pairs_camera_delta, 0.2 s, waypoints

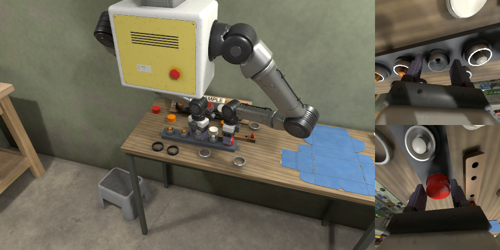R 206 65 1318, 1 79 61, 40 -56 72, 53. L 56 45 1362, 1 79 61, 75 39 -53, 61. Base. Camera 914, -1 -79 -61

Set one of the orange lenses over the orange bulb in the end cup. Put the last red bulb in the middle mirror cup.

R: position x=+1 y=-18 z=-12 rotation rx=+0.0 ry=+0.1 rz=+0.0 | L: position x=+12 y=-21 z=-5 rotation rx=+1.3 ry=-1.5 rz=-2.4 | base forward=+0 left=+0 turn_left=+0.0
